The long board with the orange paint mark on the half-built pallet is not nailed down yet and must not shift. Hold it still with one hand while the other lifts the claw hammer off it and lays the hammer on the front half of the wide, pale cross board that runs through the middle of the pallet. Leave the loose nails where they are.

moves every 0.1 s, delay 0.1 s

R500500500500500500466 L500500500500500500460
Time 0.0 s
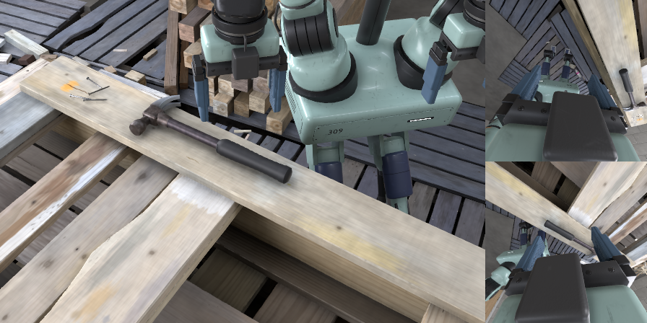C545 R495626407500600500402500480094e506579480 L580631424500600500402500480094e623580485

R498501502499499500500 L499502498499501500460
R496504506499497499500 L496504495498504500460
R490508515497493498500 L492509488495508501460
R484513523496489497500 L487514481492512502460
R479517530494486496500 L483519476490516502476
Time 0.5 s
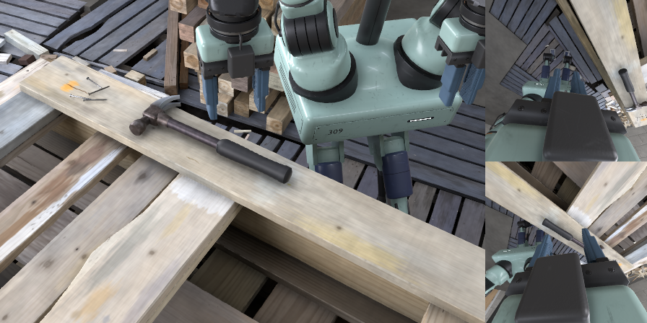C545 R492628411502600497404501473060e506577486 L578634420499600495401498488013e622581484

R478519533494485495500 L480522474489518502500
R477520534493484495500 L479523472488519502500
R476521535493484496500 L480523472488519503500
R476522535493484496500 L480523472488518503500
R477522535494484496500 L480523472488518503500
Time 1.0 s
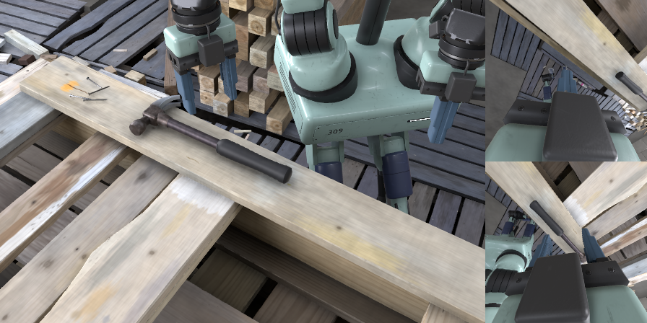C545 R481638427511599488414503450060e506575502 L569645407491597479402495518000e620583479

R477522535494484495500 L479525472487519503500
R477523535494483495500 L479526472487519503500
R477525535493483495500 L479528473488519502500
R477526535493483496500 L479529474488518502500
R477528534494484496500 L482535478490515502500
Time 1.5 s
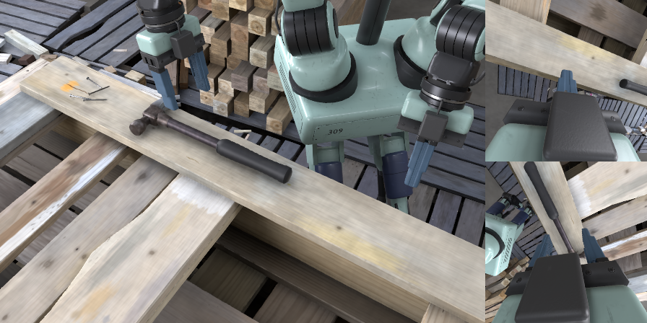C545 R471649443523596482430503429060e504576509 L559657395480591465412498547000e618588472

R478529533494485496500 L487540484492511502500
R482529528495487497500 L493542490495507501500
R486527522496490498500 L497539495498503501500
R491522515498493499500 L499534499
R495517508 L500528500
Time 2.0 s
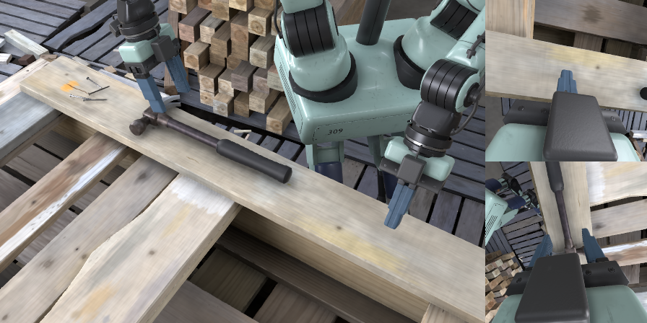C545 R463661455531593480445500417060e499577509 L555674390474588461417500556000e616593466

R498510503 L500520501
R499504501500500500500 L500513500
L500513501
hold
hold
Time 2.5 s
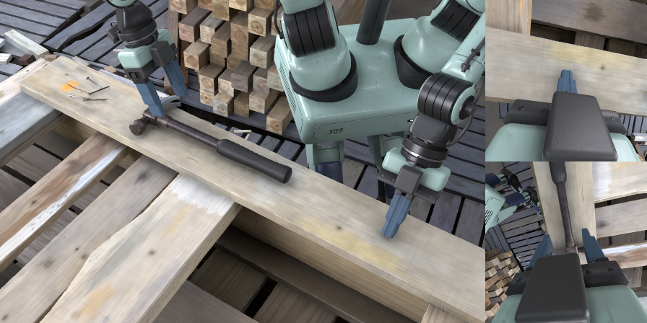C545 R462664456531593480446500416060e498578507 L555677390473587460417500556000e615594465

hold
hold
R499501498
R499501497
hold
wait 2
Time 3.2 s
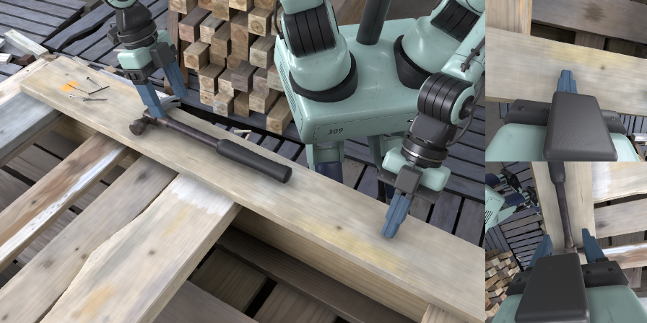C545 R462664455531593480446500416060e498578507 L555677390473587460417500556000e615594465

R502508497
R506517494
R509527491
R510531491
R508527492
R505518495
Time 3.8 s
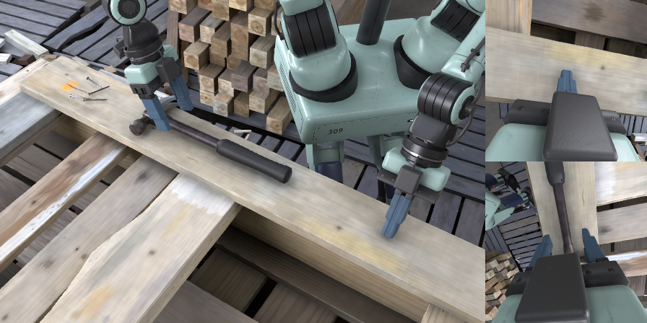C545 R465673453532593480446500416060e497578501 L555677390473587460417500556000e615594465

R502509497
hold
hold
R500501499500500500460
R500500499500500500460
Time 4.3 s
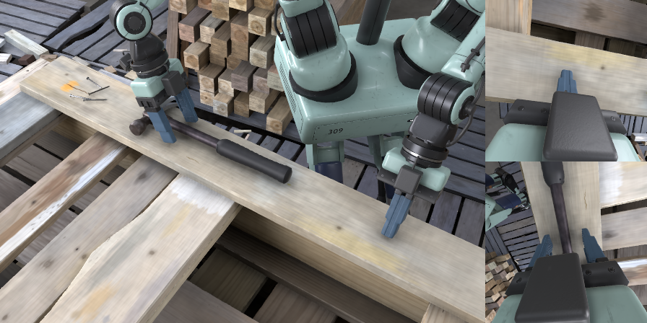C545 R467677452531593480446500416058e497578499 L555677390473587460417500556000e615594465

R500500499500500500460
R499500499500500500480
R499499499
R499495499
R499488499
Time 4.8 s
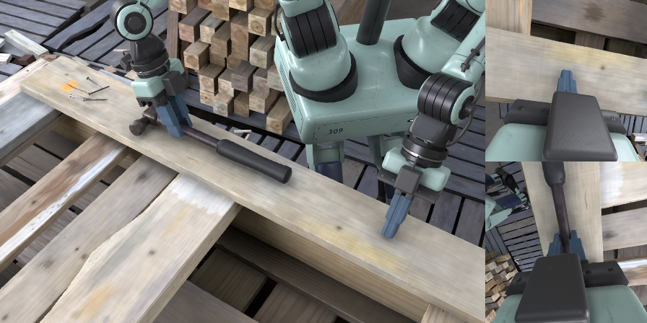C545 R467677452531593480446500416019e497578500 L555677390473587460417500556000e615594465

R499476499
R499466499
R499465499
R499472499
R500484499
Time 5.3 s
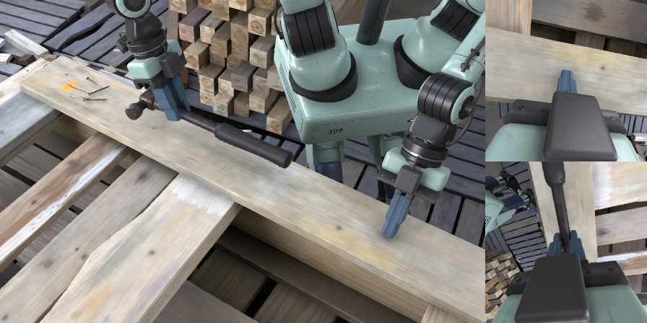C545 R466664452531593480446500416019e499578508 L555677390473587460417500556000e615594465

hold
R500497499
hold
hold
R499499494500503500500
R498499488500507500500
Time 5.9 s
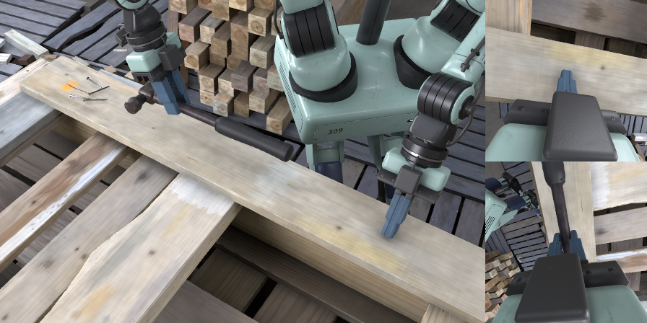C545 R466663452531593480445500416019e499577509 L555677390473587460417500556000e615594465

R498499480500513500500
R497498474500518500500
R497498470500521500500
R496499468499522500500
R496499468499522500500
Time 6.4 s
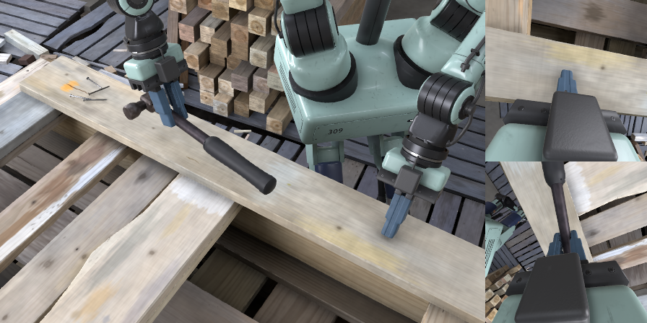C545 R465663440524593472424500435019e500577504 L555677390473588460417500556000e615594465

R496499469500522500500
R496499469500521500500
R496499469500521500500
R496499469499521499500
R496499469500522500500
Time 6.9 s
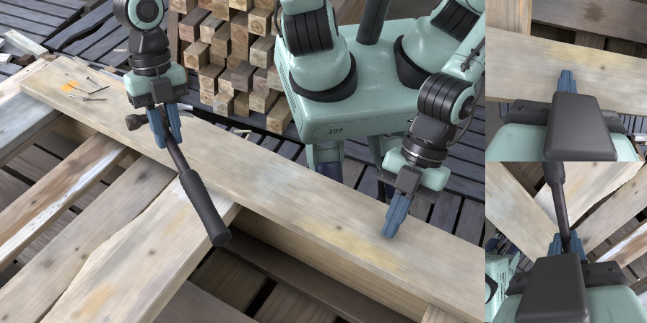C545 R464663426513593465406500465019e501577497 L555677390473588460417500556000e615594465

R496499469500522500500
R496500469500521500500
R496500470499521500500
R496501470499521500500
R496500470500522500500
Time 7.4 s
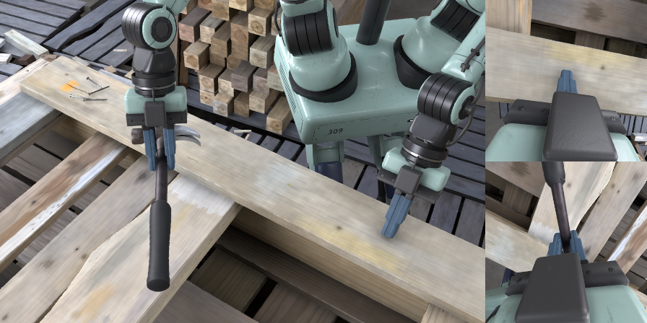C545 R462664413500593463400500500019e502578489 L555677390473588460417500556000e615594465

R496502470500522500500
R496502470500522500500
R497504471499521500500
R497509471499521500500
R497515473499520500500
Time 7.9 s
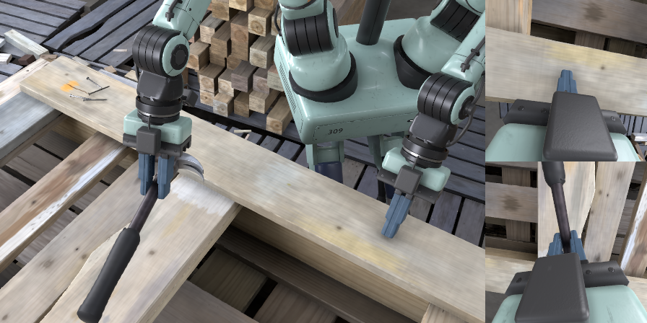C545 R460667399487593465406500534019e502581478 L555677390473588460417500556000e615594465

R497525478500517500500
R498531483500512500500
R499531490500507500500
R499527495500504500500
R499519499
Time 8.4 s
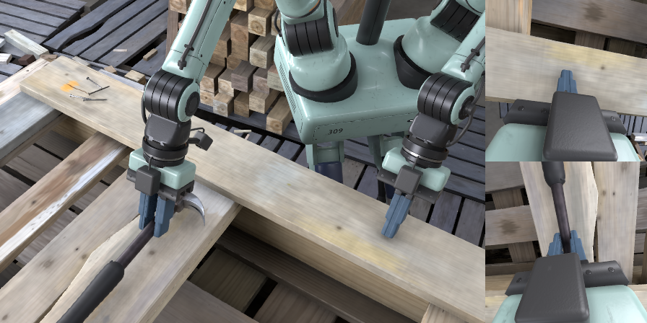C545 R459680392481593468414500551019e502586466 L555677390473588460417500556000e615594465

R500512499
hold
hold
hold
R500504500500500500531
hold
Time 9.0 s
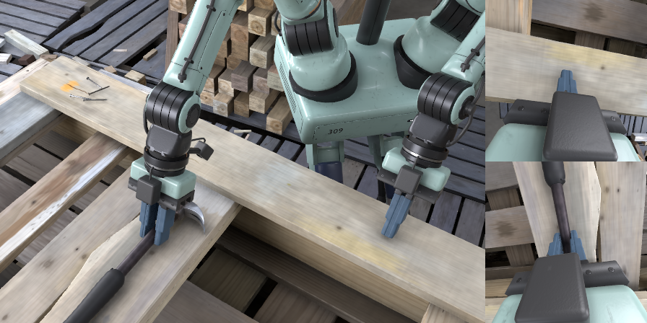C545 R459682392481593468414500552022e502587465 L555677390473587460417500556000e615594465

hold
hold
R500498500500500500540 L501509501
R501491502500500500540 L501502501
R503478506500500500514 L502488503
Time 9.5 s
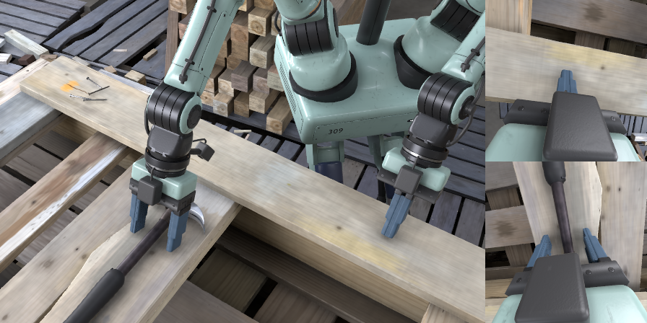C545 R459682392481593468414500552090e502587466 L555677390473588460417500556000e615594465

R507463511 L504469506
R510451514 L507451510500500500540
R510447516 L510446515500500500540
R509453515 L511455517500500500540
R507465511 L509468515500500500540
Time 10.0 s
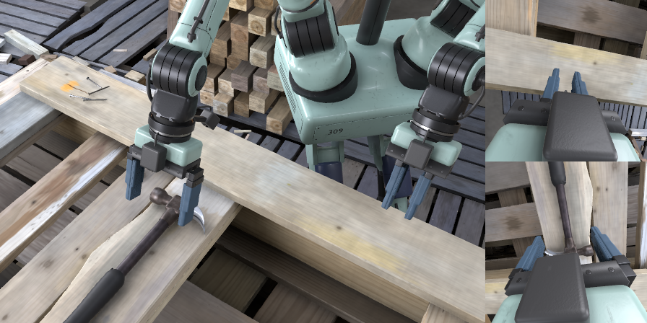C545 R463664398481593468414500552094e503580481 L558661394474588461417500556051e621587473

R504479507 L506482510500500500540
L503492504500500500515
hold
hold
L500500500
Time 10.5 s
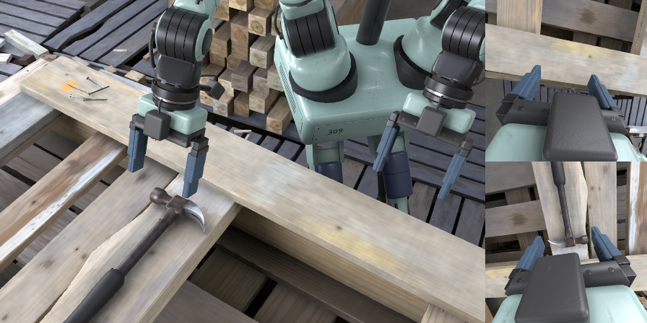C545 R464657400481593468414500552094e503578485 L560654398474588461417500556094e623585476

hold
R501500500
R501500501
hold
hold
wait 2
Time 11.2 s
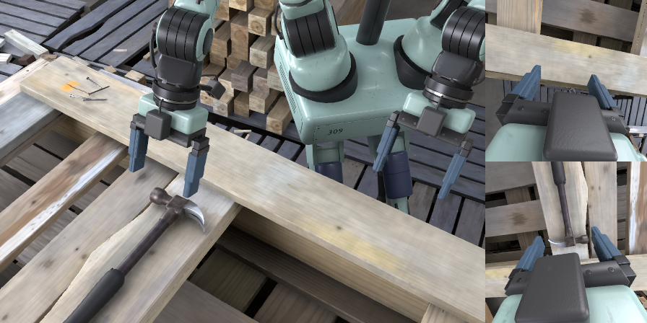C545 R464656400481593468414500552094e503578485 L560654398474588461417500556094e623585476

hold
hold
hold
hold
hold
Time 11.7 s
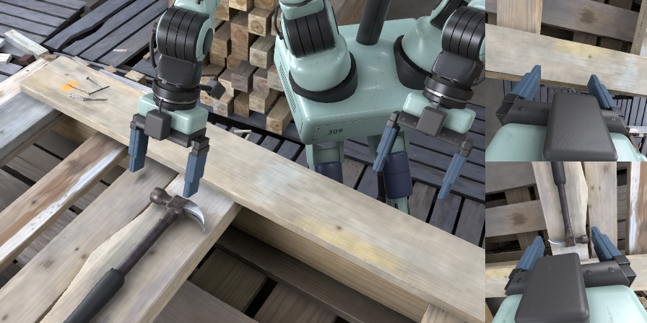C545 R464656400481593468414500552094e503578485 L560654398474588461417500556094e623585476

hold
hold
hold
hold
hold
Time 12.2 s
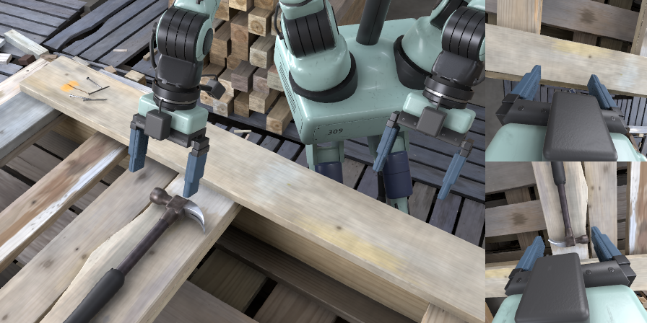C545 R464656400481593468414500552094e503578485 L560654398474588461417500556094e623585476

done
